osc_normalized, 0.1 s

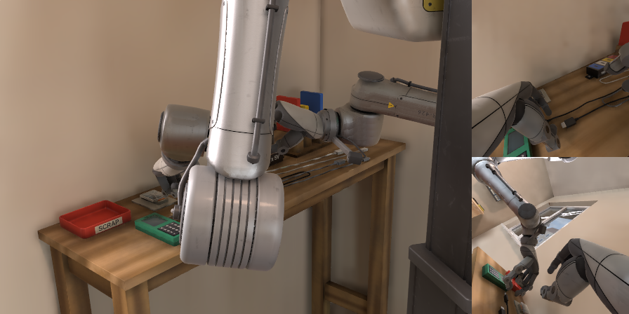R 416 194 133, 22 82 -53, -19 57 80, 15, tips 15 29 134, 17 73 136, 7 47 81, -11 44 71. L 413 308 36, 19 -29 -94, -89 -45 -4, 9, tips 17 -32 122, 18 -69 124, 7 -47 80, -11 -44 71. Base. Camera -574 415 449, 93 -18 -31, -20 -98 -4

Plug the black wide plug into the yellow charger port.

[0.000, 0.000, 0.000, 0.000, 0.000, 0.000, 0.71, 0.000, 0.000, 0.000, 0.000, 0.000, 0.000, 0.000, 0.000, 0.000, 0.000, 0.000, 0.000, 0.002, 0.001, -0.002, 0.000, 0.000, 0.000, 0.82, 0.000, 0.000, 0.000, 0.000, 0.000, 0.000, 0.000, 0.000, 0.000, 0.000, 0.000, 0.000, 0.000, 0.000, 0.000]
